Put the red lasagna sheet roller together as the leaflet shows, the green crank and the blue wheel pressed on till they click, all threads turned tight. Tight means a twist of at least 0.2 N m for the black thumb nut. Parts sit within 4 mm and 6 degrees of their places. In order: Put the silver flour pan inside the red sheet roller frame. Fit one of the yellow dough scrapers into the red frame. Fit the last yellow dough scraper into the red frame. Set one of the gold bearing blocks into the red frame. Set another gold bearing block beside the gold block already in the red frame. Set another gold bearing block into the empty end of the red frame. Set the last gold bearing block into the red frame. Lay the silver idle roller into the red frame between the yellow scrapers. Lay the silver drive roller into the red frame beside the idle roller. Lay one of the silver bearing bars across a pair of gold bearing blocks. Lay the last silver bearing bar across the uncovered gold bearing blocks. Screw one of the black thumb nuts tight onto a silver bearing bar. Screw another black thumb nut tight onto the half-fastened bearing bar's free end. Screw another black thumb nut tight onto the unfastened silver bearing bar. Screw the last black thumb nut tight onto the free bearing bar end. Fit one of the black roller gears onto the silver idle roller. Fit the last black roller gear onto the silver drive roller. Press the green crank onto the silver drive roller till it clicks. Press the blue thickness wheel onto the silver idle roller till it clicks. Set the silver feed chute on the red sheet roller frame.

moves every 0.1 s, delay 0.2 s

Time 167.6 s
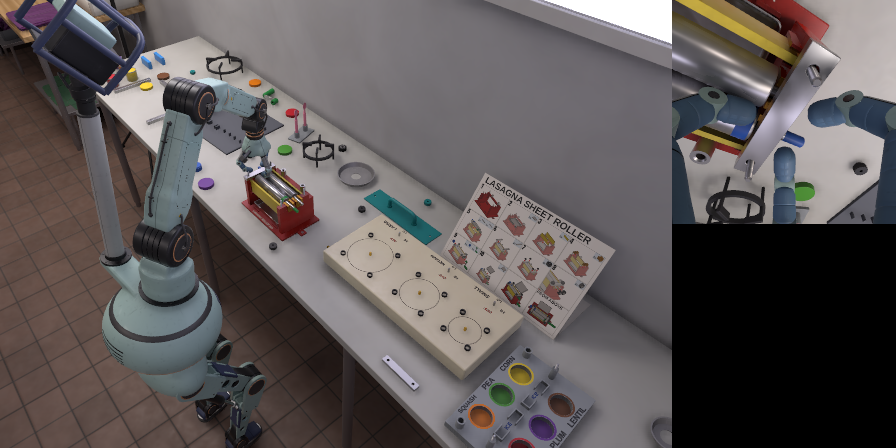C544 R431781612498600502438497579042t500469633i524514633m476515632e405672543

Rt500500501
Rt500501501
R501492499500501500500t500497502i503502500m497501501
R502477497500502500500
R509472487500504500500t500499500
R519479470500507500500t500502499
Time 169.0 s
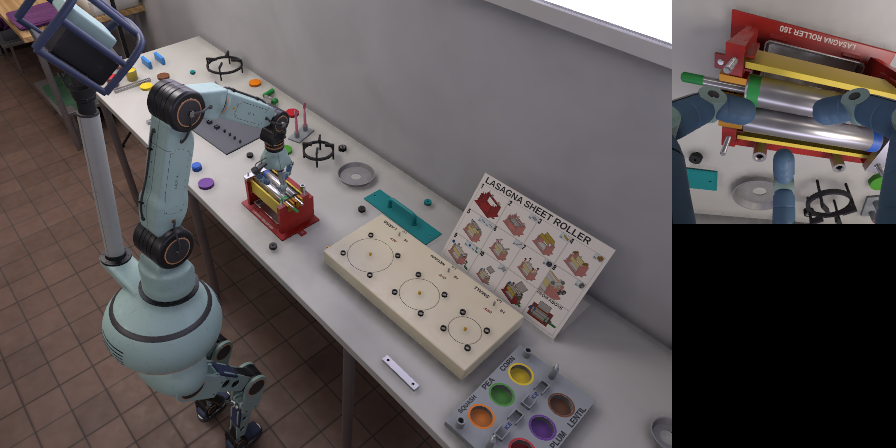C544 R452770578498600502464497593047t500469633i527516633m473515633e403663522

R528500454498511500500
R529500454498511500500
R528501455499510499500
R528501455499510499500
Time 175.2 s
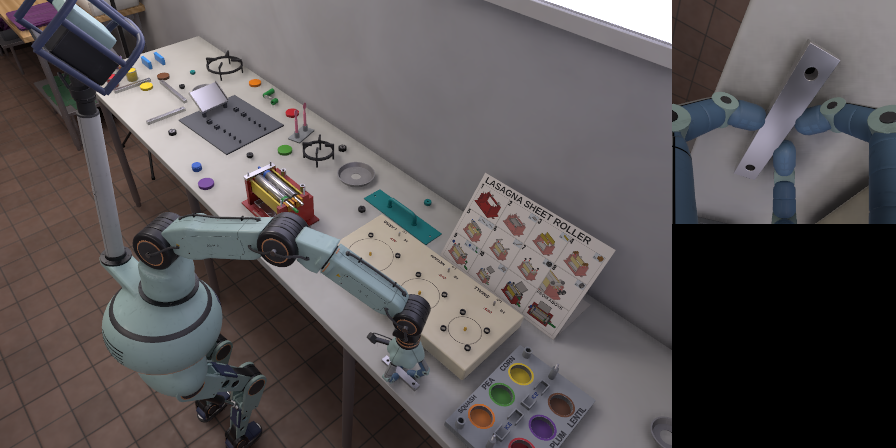C544 R540812434500600500578500563023t500477632i514509631m484510631e465721469

hold
hold
R500484500500501500500
R499466502500502500500
R496454507500507500500
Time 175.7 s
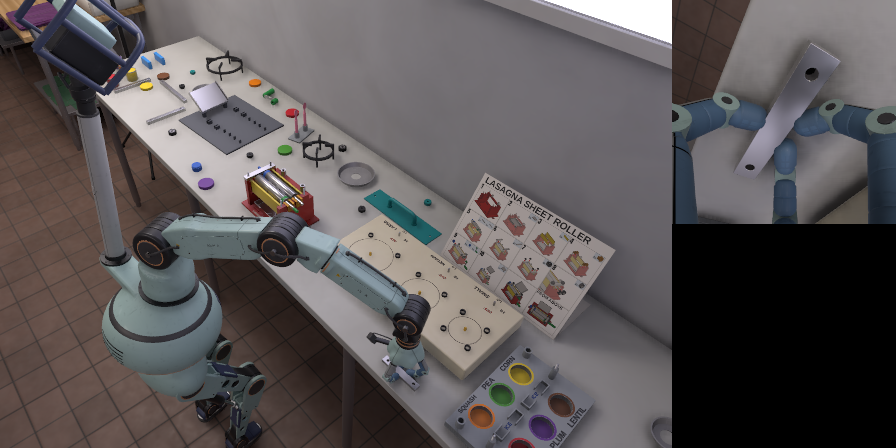C544 R540811434500600500578500563022t500477632i513509632m485510631e465721469

R492450514500512500500i498495498
R487455524500514500500
R481463534500515500500
R476473541500514501500
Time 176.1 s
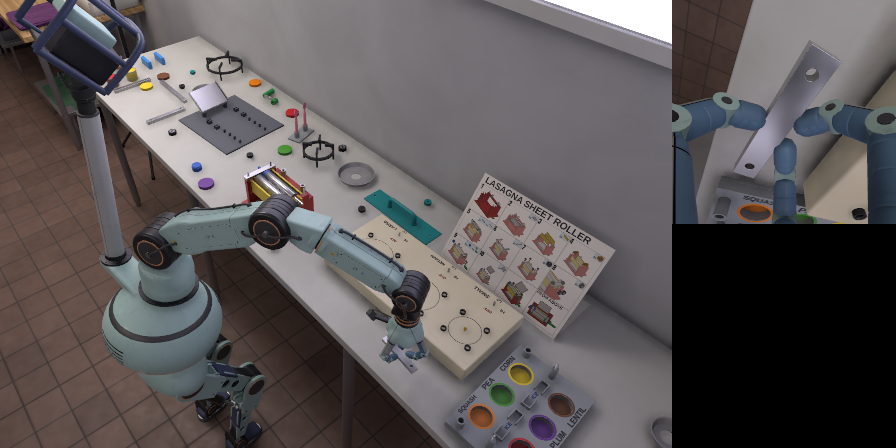C544 R538791438500600500585500553022t500477632i513509632m485510631e461710472

R474480544500514501500
R474486546500514500500
R473490547501514500500
R472492548501515501500
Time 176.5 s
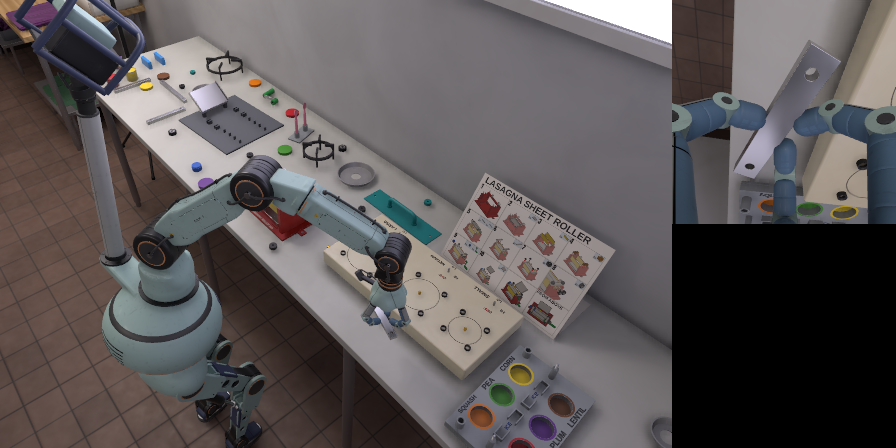C544 R527780457500600499595500533022t500477632i513509632m485510631e452691484

R473493547500515501500i499494498m500497499
R473493547500514501500
R472493547501514500500
R473493547501514500500
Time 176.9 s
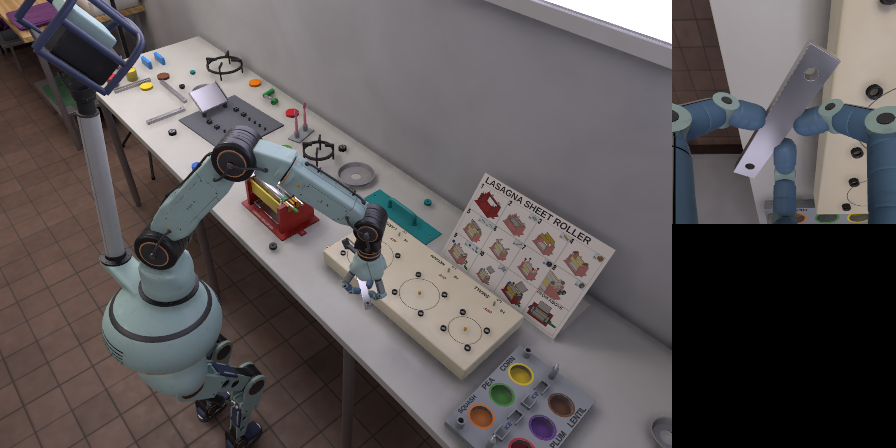C544 R516777478500600499599500511022t500477632i513509632m485510631e441679496

R473492548501515500500
R473493547501515501500
R473493548501514501500
R473493547500514500500
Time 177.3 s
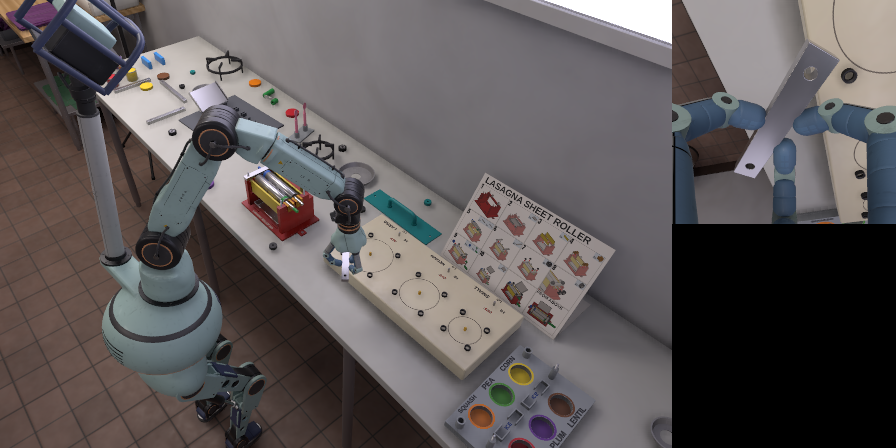C544 R504774499501600500599499488022t500477632i513508632m485509631e429671505

R473493547500514500500
R473493547501514501500
R473493548501515501500
R474493548501515500500
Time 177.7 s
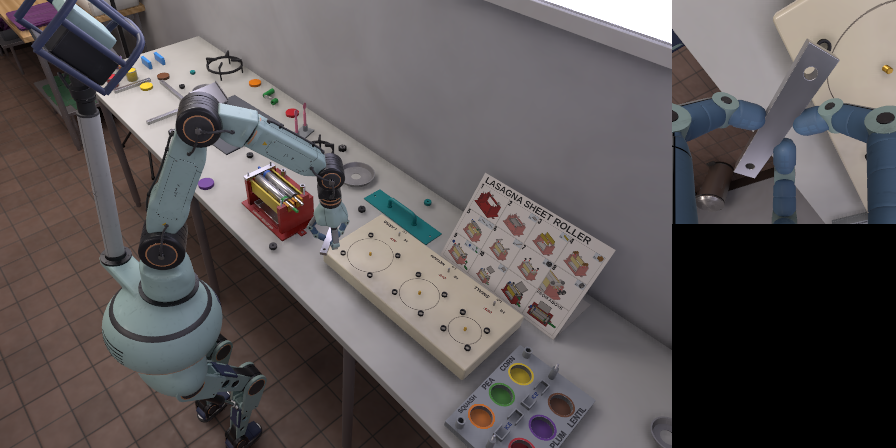C544 R492771520500600499595499468022t500477632i513508632m485509631e418666511

R473493547501514500500
R473493547501514500500
R473494548501515501500
R473495548501515501500
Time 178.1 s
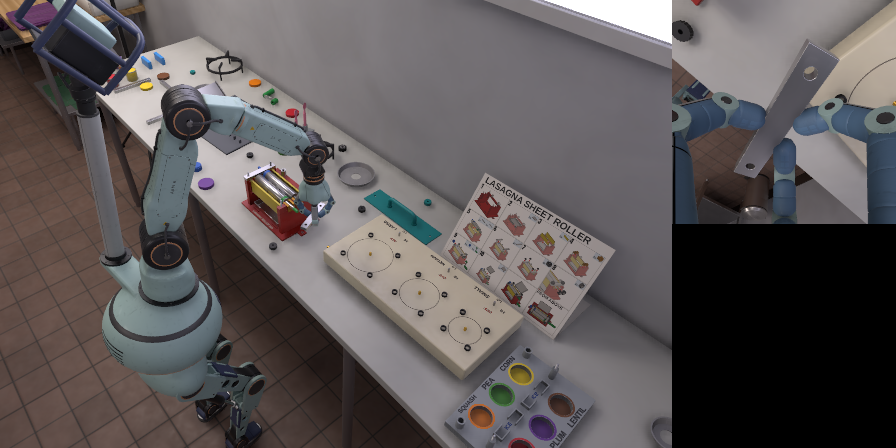C544 R480768541501600499585499448022t500477632i513508632m485509631e410663515

R474496547501514500500
R474499546501514500500
R476504543501513500500
R485513528501509501500t500505498i499495498m499497499
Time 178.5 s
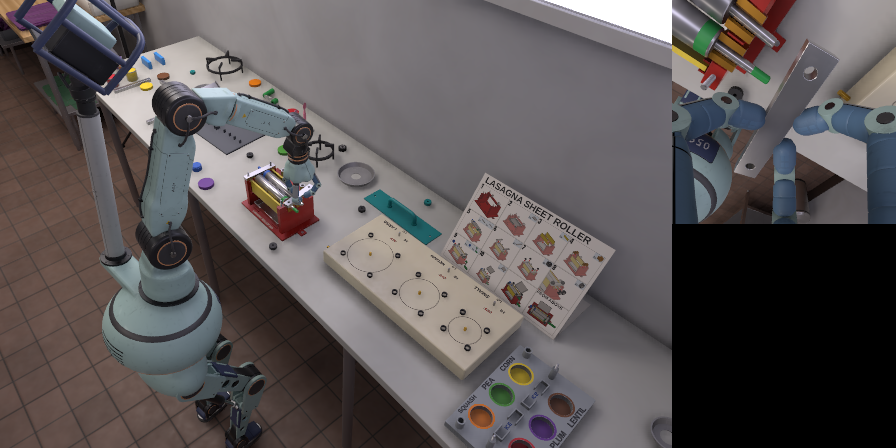C544 R469766562500600500572499430022t500477632i513508632m485509631e406663518

R493519513501505501500
R498514504
hold
hold
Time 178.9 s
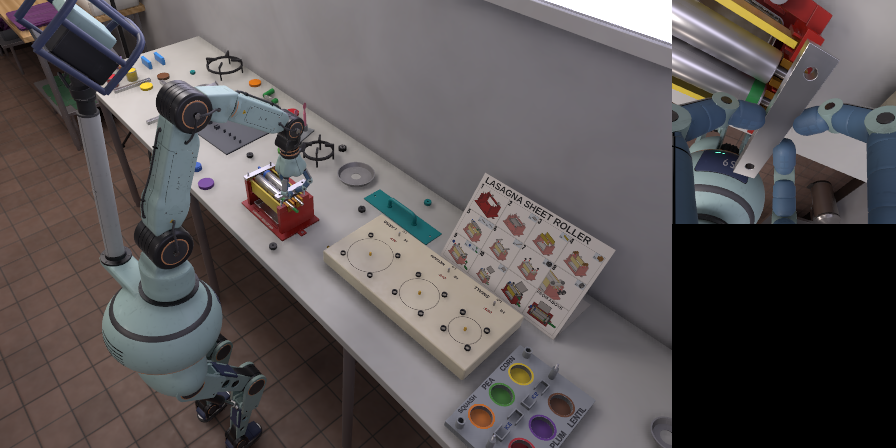C544 R463772573500600500563500422022t500477632i513508632m484509631e407664523

hold
R502502499499501499500
R503504499498502499500
R502504500498502500500
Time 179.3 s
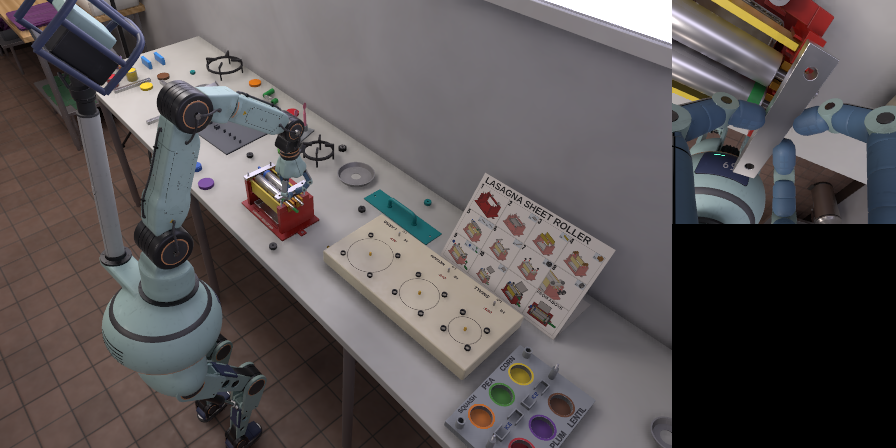C544 R463772573500600500563500422022t500477632i513508632m484509631e408665523

R501503500
R500503500
R500503500
R500504500
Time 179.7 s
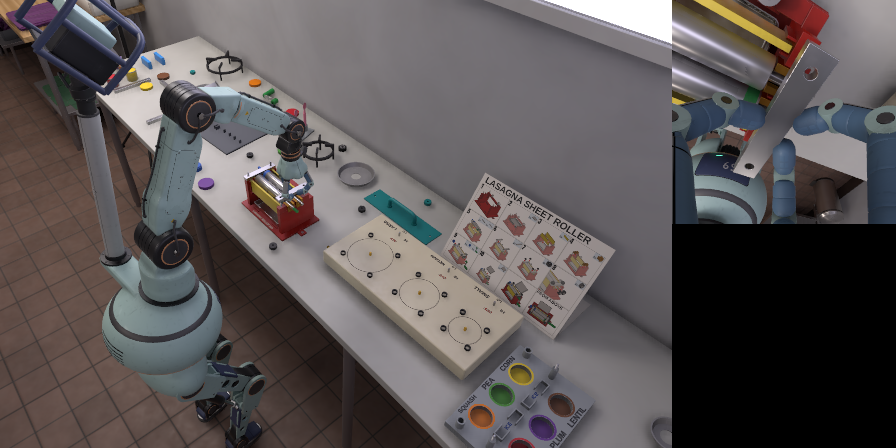C544 R464774572500600498561498421022t500477632i513508632m484509631e409665524

R500506500
R500510500
R500512500
R500511500
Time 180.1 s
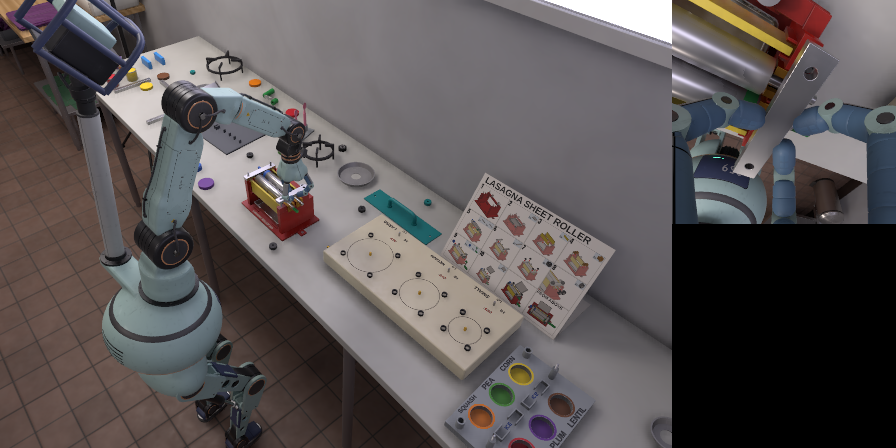C544 R464777572500600498561498421022t500477632i513508632m484509631e410666525

R500508500
hold
R500501500500500499500
R500501500
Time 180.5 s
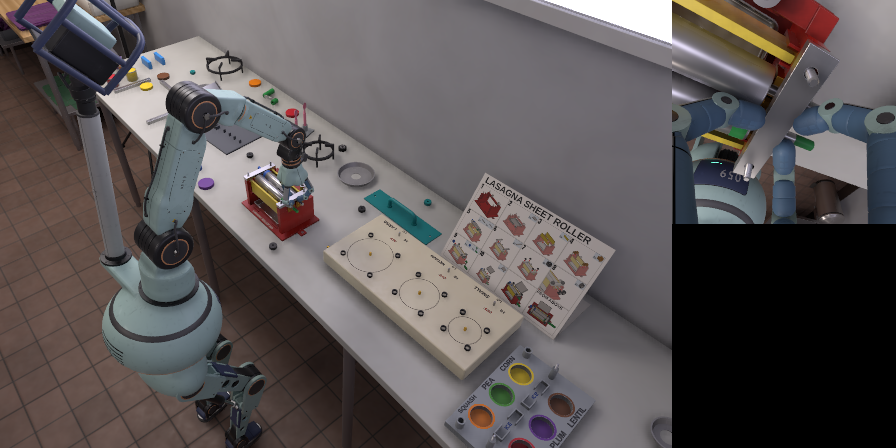C544 R464781572500600498561498421022t500477632i513509632m484509631e412667527

hold
hold
hold
hold
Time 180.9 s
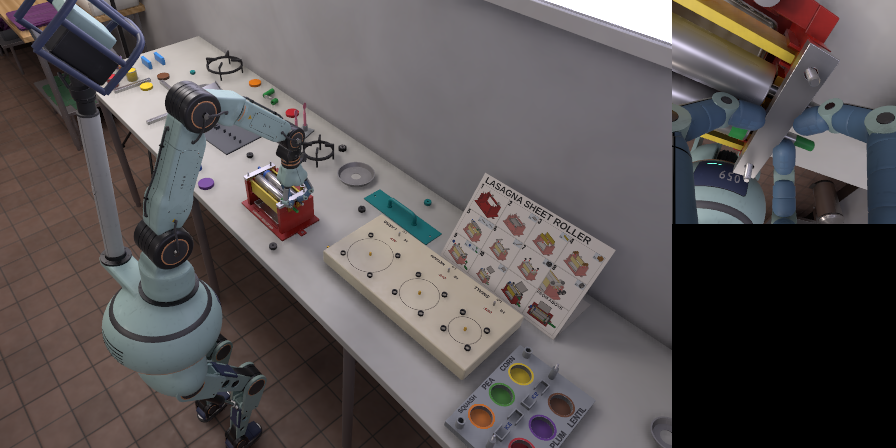C544 R464781572501600498561498421022t500477632i513509632m484509631e411667526

hold
hold
hold
hold
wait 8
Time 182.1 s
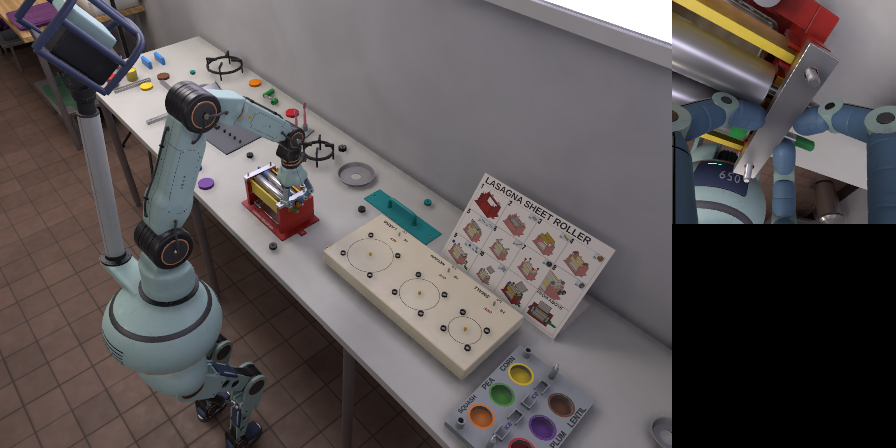C544 R464781572501600498561498421022t500477632i513509632m484509631e411667527

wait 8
Rt500503499i499497499m499498500
Rt500501500i500499500m500499500
Rt500498500i502501500m498501500
Rt500496500i504502500m496502500
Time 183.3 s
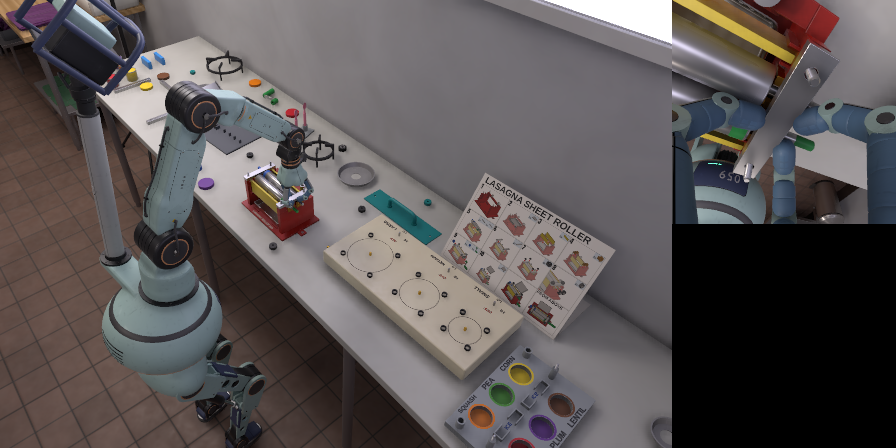C544 R464781572501600498561498421022t500477632i513509632m484509631e411667526

Rt500492500i511505500m493504500
Ri511505500m493504501
Rt500494501i507503500
Rt500496502m498501501
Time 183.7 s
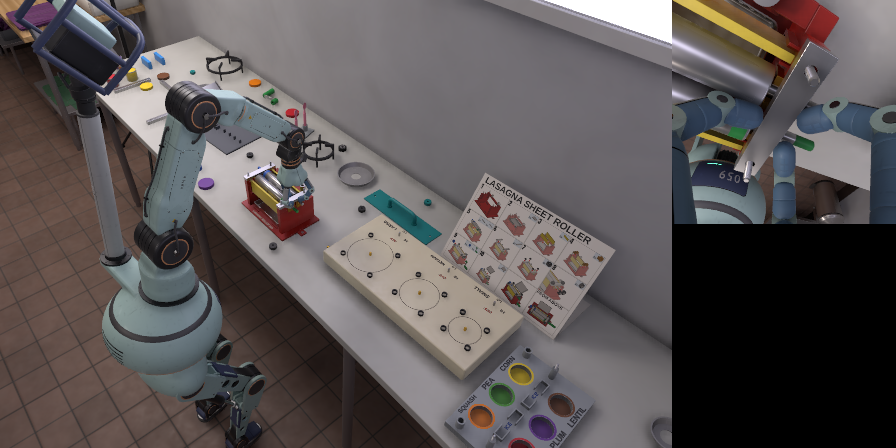C544 R464781572501600498561498421031t500473632i517511632m481511631e411667527

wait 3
Rt500499501
hold
hold
R500498500t500499502
R500494500
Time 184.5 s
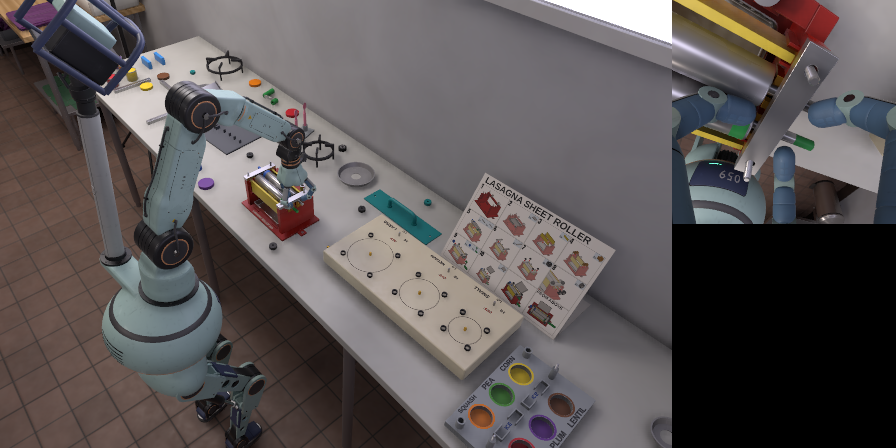C544 R464781572501600498561498421042t500469632i524514632m476514633e411667526

R500489500t500501501
R500484500t500504499
R501480500
R500477500
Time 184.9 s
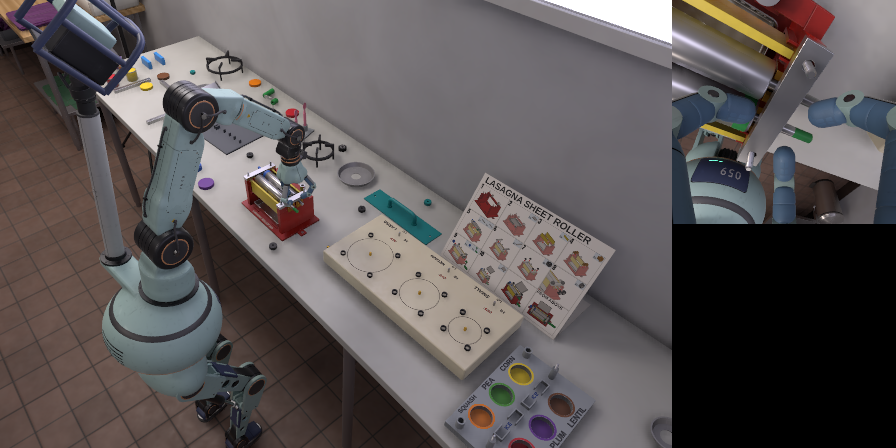C544 R464777572501600498561497421042t500469634i524514632m476514633e410666526

R500480500
R500489500
hold
hold
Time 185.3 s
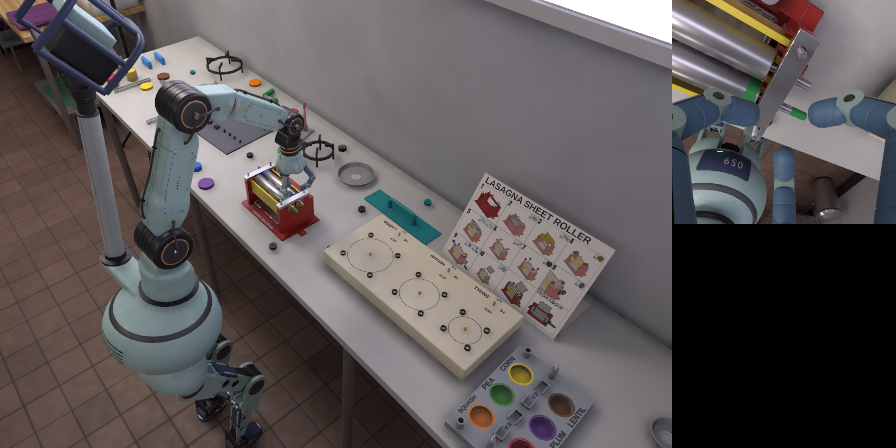C544 R464769572501600498561498421040t500472633i524514632m476514633e407664522

hold
Rt500499501i501501502m498501502
Rt500489508i510506509m489506509
Rt500474514i527515515m473515515
Rt500455512i535520512m465520512
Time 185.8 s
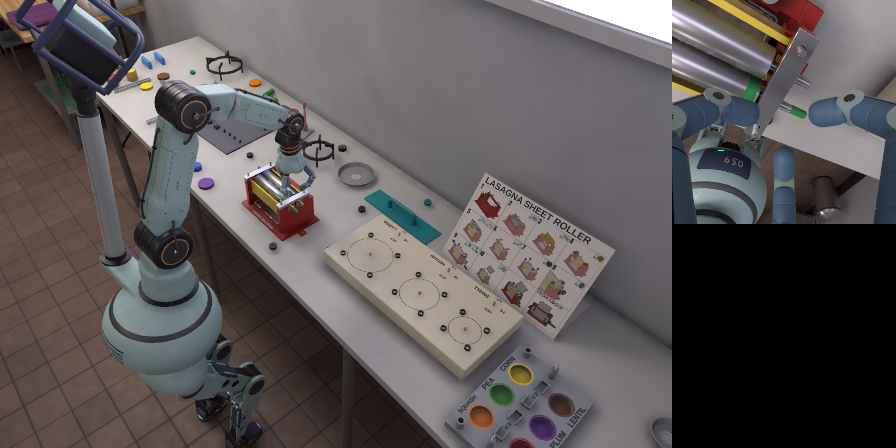C544 R464768572501600498561497421042t500471634i525515634m475515634e407664522

Rt500463506i532518505m469518505
Rt500475499i523513499m478513499
Rt500489498m488507498
Ri505503499
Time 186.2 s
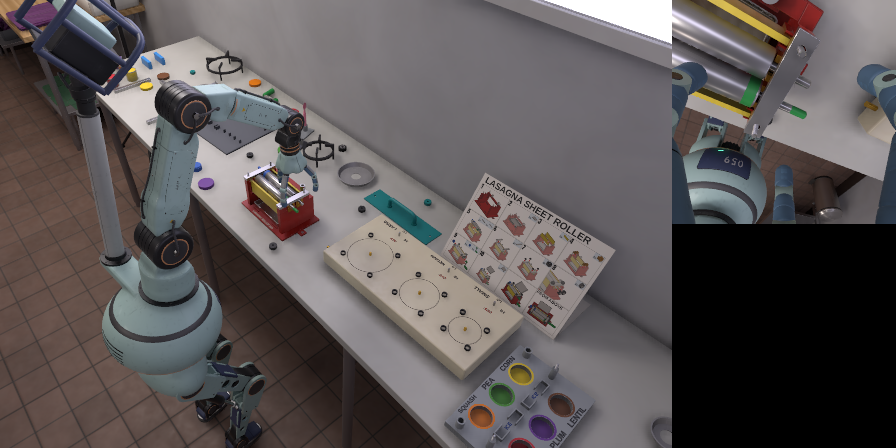C544 R464768572501600498561497421130t500426648i563536648m437536648e407664522

hold
hold
R502494501500497500500t500511500i490495500m509495500
R505488503500493501500t500513500i489494500m510494500
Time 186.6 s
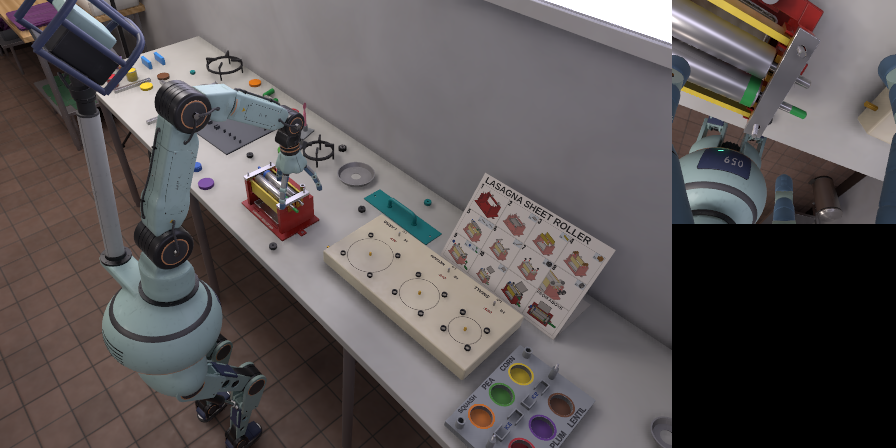C544 R464768572501600498561497421142t500418647i571541647m429541647e407664522

R511486504500490501500t500511500i491495500m509495500
R516488506500489500500t500507499i491495499m509495499
R520490508499487500500t500505500i491494500m509495500
R523492509499486500500t500505500i490494500m509494500
